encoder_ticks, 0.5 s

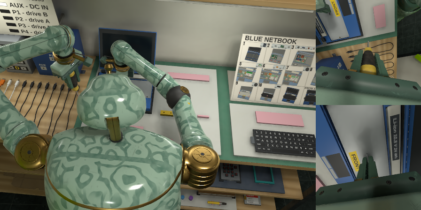R joints 90 -8 -63 62 114 -136 24, 561 66 884, 0 1 -100, 100 0 0, 3. L joints 134 53 -89 119 163 -128 0, 417 222 1053, 1 0 -100, -90 43 -1, 29. Torso joints 204. Base. Camera -246 -124 1842, 60 3 -80, 8 -100 3
3075,1957,1330,2757,3349,498,2319,3,3575,2653,1038,3406,3906,593,2047,29,204,0,0,2048

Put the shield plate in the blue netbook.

3067,1959,1334,2760,3337,507,2315,0,3575,2652,1038,3405,3906,593,2046,0,204,0,0,2048
